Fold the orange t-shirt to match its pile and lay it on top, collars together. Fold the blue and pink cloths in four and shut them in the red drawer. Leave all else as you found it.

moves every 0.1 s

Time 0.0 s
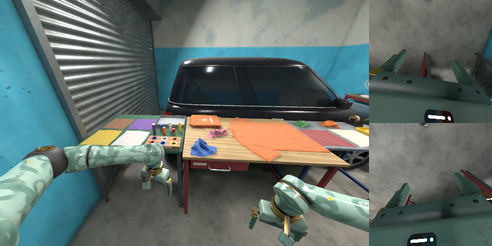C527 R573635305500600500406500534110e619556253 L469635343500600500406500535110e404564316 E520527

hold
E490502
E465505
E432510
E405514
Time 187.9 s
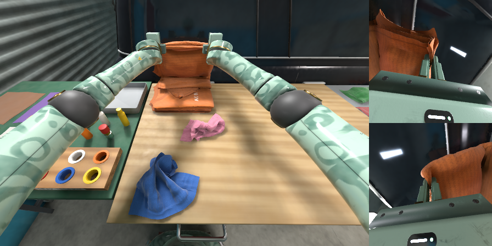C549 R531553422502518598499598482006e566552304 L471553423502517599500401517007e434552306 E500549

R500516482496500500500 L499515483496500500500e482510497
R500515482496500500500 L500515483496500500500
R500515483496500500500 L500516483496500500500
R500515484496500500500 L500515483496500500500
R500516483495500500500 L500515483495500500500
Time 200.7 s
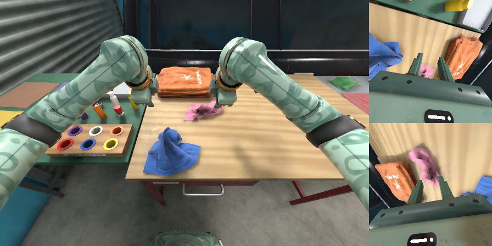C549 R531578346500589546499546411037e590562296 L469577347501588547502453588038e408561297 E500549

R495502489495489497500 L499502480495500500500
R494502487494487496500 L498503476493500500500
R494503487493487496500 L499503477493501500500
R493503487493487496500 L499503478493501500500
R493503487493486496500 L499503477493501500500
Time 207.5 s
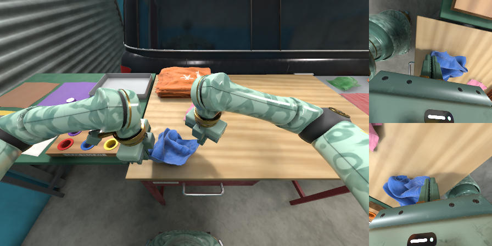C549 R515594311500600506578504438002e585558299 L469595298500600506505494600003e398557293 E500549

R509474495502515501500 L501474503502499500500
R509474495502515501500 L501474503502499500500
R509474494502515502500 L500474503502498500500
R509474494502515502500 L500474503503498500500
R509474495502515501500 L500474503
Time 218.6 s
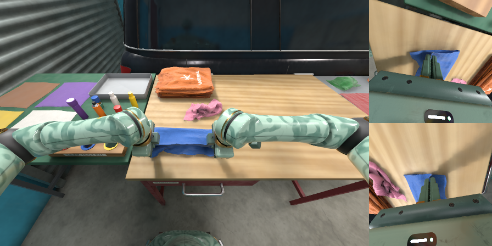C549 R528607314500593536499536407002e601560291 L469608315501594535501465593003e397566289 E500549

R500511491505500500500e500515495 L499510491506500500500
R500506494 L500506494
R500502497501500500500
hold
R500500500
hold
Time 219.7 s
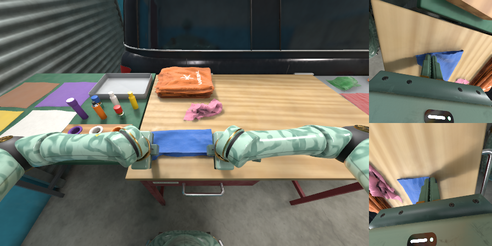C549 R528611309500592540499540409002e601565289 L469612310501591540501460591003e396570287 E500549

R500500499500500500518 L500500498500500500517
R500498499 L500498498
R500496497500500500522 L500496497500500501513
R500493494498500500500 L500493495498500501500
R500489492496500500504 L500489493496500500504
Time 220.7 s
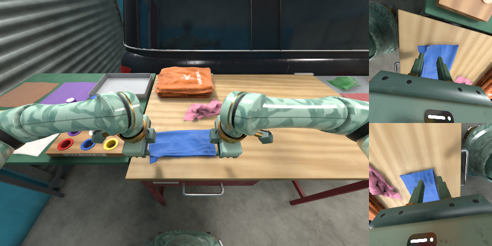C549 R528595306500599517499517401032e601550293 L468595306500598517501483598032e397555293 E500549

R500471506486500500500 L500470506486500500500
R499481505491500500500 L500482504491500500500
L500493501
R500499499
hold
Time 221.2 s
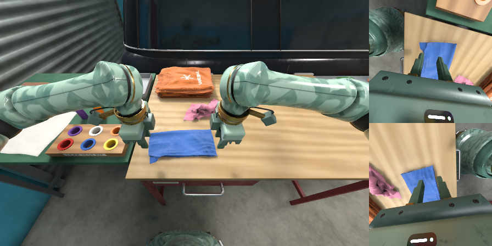C549 R528589308500600506499506400032e600543295 L468589308500600507501493600032e398548295 E500549

L500502499500500500497
L500510498500500500497
L500518497
L500523496
L500523496500500500497
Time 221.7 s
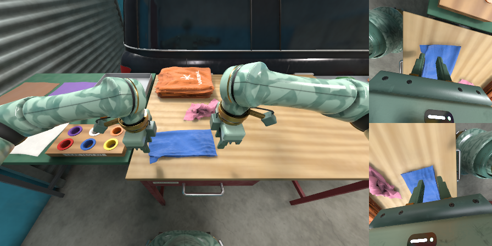C549 R528589308500600507499507400032e600543294 L469597307500600506501494600026e397553294 E500549

L500523496
L500523496
L500522497e500521493
L500520498
L500519499
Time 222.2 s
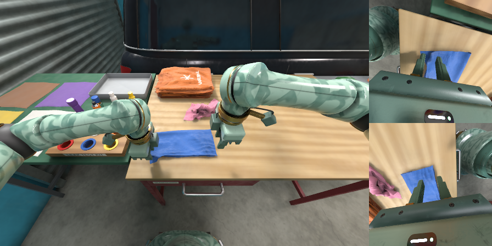C549 R528589308500600507499507400032e600543295 L469609306500600506501494600026e397563291 E500549

L500517499
L500511499
hold
hold
hold
L500498500501500500496
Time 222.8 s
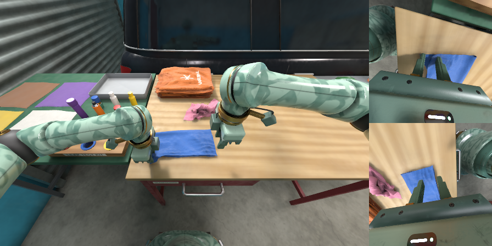C549 R528589308500600507499507400032e600543295 L469613305500600506501494600026e397567289 E500549

L500498500501500500492
L500499500500500500500
hold
L500499500500500500496
L500499500
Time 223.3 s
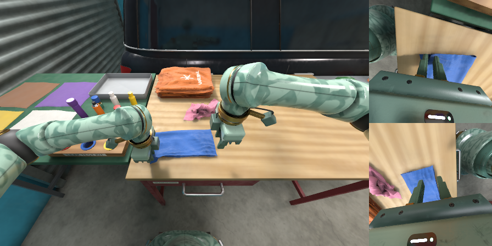C549 R528589308500600507499507400032e600543294 L469612306500600507501493600014e397567289 E500549

L500499501500500500486
hold
L500500501
hold
hold
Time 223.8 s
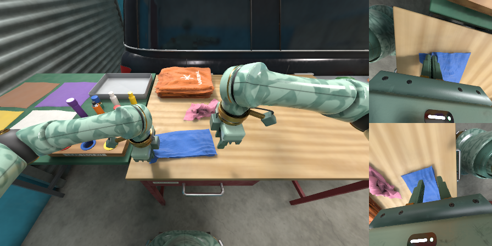C549 R528589308500600507499507400032e600543295 L469612306500600507501493600002e397567289 E500549

hold
L500495500
L500487502
L500481505
L500477509
L500476512
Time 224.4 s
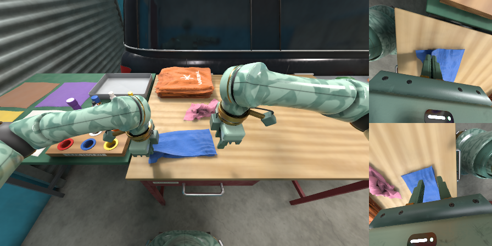C549 R528589308500600507499507400032e600543295 L468605308500600507501493600002e398561292 E500549

L500475513
L500477512e503487506
L500479511
L500485508
hold
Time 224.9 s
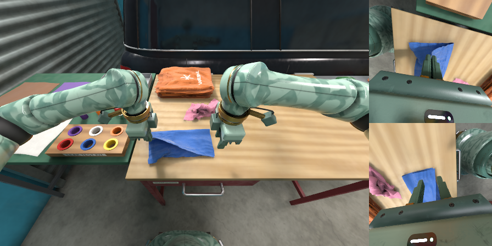C549 R528589307500600507499507400032e600543294 L469594314500600507501493600002e399553295 E500549

hold
hold
hold
L500495504
L500490508499500500500
L500488511498500500500
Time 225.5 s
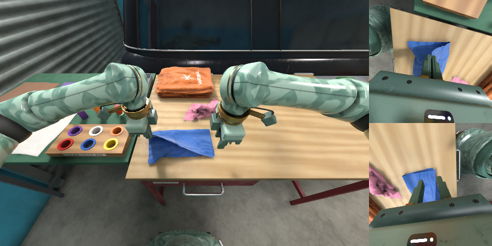C549 R528589308500600507499507400032e600543295 L469592316500600506501494600002e399552295 E500549

L500489511
L500489510499500499500
L500488510499500499500
L500489510499500500500
L500491509
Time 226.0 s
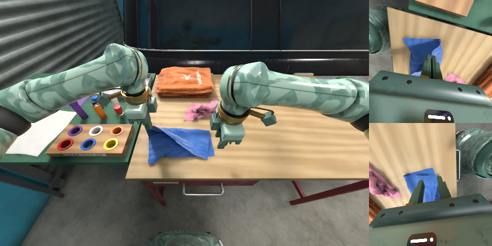C549 R528589308500600507499507400032e600543295 L469587322500600503501497600002e401548297 E500549

L500493509
L500494508
L500501501502500500500
L500508494504500500500
L500513490505500500500
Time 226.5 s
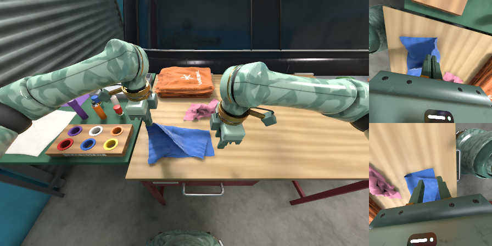C549 R528589308500600507499507400032e600543294 L469586324500600506501494600002e402548297 E500549

L500513490505500500500
L500513489504500500500
L500512489504500500500
L500512488504500500500e496513495
L500512488504500500500e497513495
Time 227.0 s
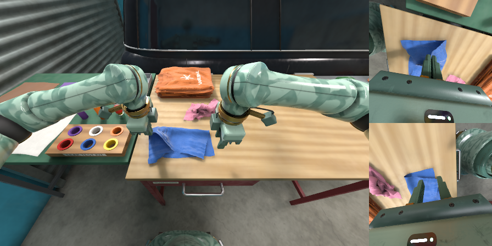C549 R528589308500600507499507400032e600543294 L469593319500599514501486599002e399553295 E500549

L500512488504500500500e497512495
L500512488504500500500
L500512488504500500500
L500512488503500500500
L501512488503500500500
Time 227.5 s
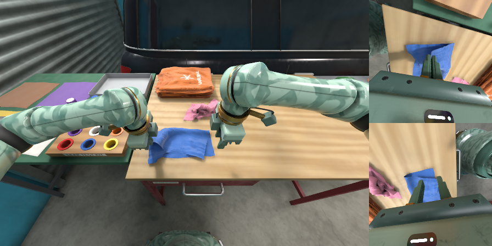C549 R528589308500600507499507400032e600543295 L469600313500598521501479598002e397559292 E500549

L501513488503500500500
L500513489503500500500
L500512489503500500500
L501512489503500500500
L501512489503500501500
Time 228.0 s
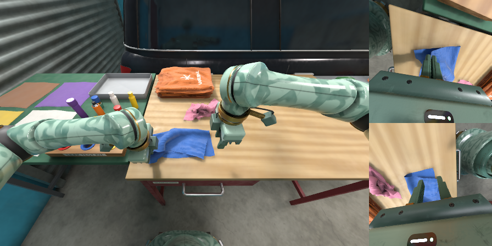C549 R528589308500600507499507400032e600543295 L469607307501597526500474597002e397564290 E500549

L501512489503500500500
L501511490502500500500
L500507493
hold
hold
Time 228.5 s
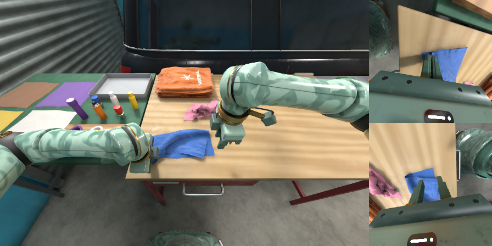C549 R528589308500600507499507400032e600543295 L469611303500596529500471596002e397568288 E500549

L500499500
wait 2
L500501499
L500501498501500500518
L500500497
L500497496500500500508
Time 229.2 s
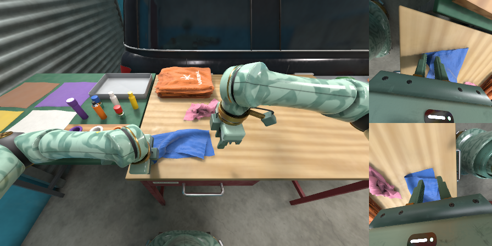C549 R528589308500600507499507400032e600543295 L469611302500596529500471596024e397568288 E500549

L500493495497500500500
L500489493494500500504
L500482493491500500500
L500475494489500500504e500479508
L497469498489500500500
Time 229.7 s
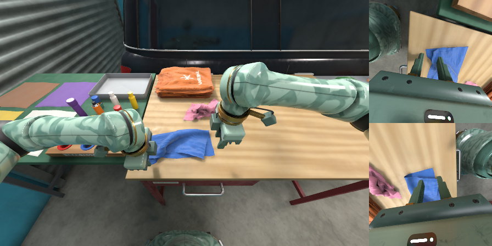C549 R528589308500600507499507400032e600543295 L469603299500599516501484599032e397561291 E500549

L494466503490500500500
L489466510491500500500
L487471514492500500500
L491482510
hold
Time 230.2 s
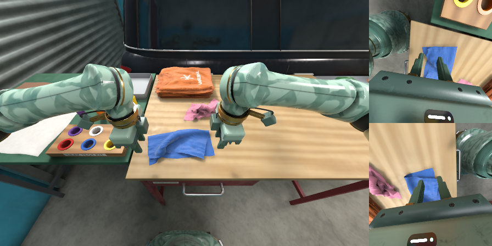C549 R528589308500600507499507400032e600544295 L464589304500600503501497600032e394548292 E500549

L499499500500500500500
hold
hold
R489512498499500500503 L504512500
R478524496498500500504 L507524501500500500504
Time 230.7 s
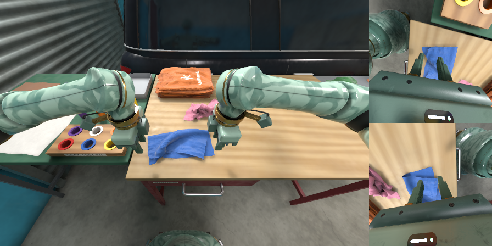C549 R525592307500600506499506400036e598545296 L465593305500600503501497600034e393549292 E500549

R472531496498500500500e475526510 L508530502e508528500
R474529496e476527507 L507529502
R482527496499500501500 L506528500
R490523497 L504524500
R496514498 L502515500
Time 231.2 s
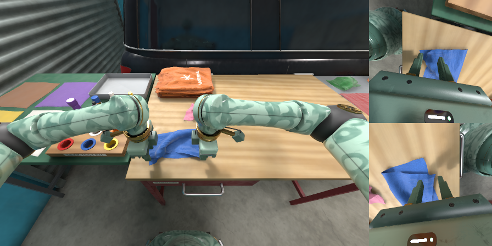C549 R516607306500600503499503400036e588557298 L468607305500600503501497600036e397562291 E500549

hold
hold
hold
hold
hold
R500507499 L500507499
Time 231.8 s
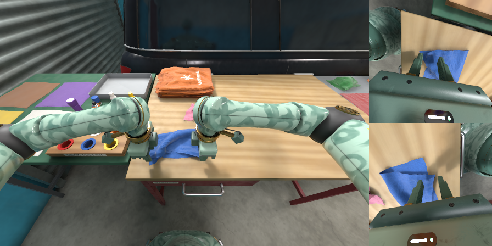C549 R516607306500600503499503400036e588558298 L468608305500600503501497600036e397563291 E500549

R499514499 L501514499
R499515499 L501515500
R500510499 L500510500
R500505499
hold
